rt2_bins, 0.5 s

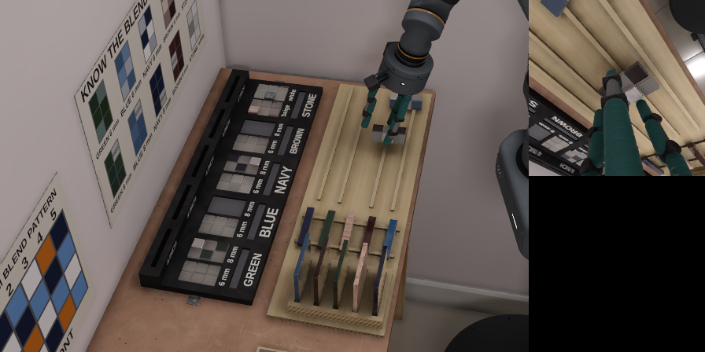R 355 -245 69, 24 -6 -97, -94 23 -25, 57. Base. Camera 562 1156 1309, 3 -71 -70, -100 2 -6

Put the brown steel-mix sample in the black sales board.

0 212 102 131 128 128 126 148 128 128 128
